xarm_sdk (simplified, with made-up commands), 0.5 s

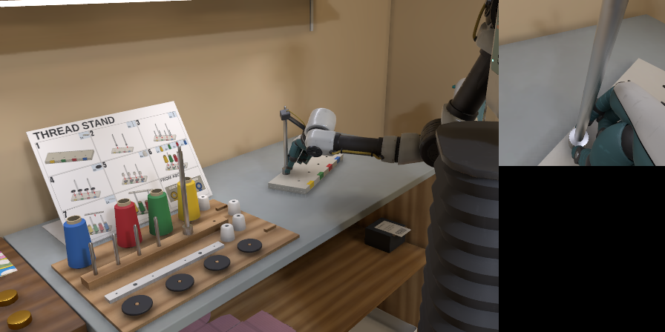R 539 -416 39, 46 9 -88, 17 -99 -1, 6, tips 9 33 123, 16 64 126, 7 45 62, -10 43 56, -22 42 51. Base. Camera 232 861 523, 30 -89 -34, -95 -30 -5
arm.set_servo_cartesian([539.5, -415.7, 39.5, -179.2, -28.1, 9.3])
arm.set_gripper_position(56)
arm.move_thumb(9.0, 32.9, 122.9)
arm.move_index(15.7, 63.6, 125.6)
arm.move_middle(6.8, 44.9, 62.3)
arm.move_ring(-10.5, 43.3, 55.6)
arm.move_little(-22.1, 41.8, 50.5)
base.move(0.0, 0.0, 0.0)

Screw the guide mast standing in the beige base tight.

arm.set_servo_cartesian([539.1, -416.1, 67.1, -179.6, -28.0, 9.2])
arm.set_gripper_position(143)
arm.move_thumb(10.1, 23.7, 123.2)
arm.move_index(15.4, 72.3, 125.6)
arm.move_middle(6.8, 44.4, 63.8)
arm.move_ring(-10.6, 42.5, 56.5)
arm.move_little(-21.9, 41.3, 51.5)
base.move(-0.1, 0.0, 0.0)
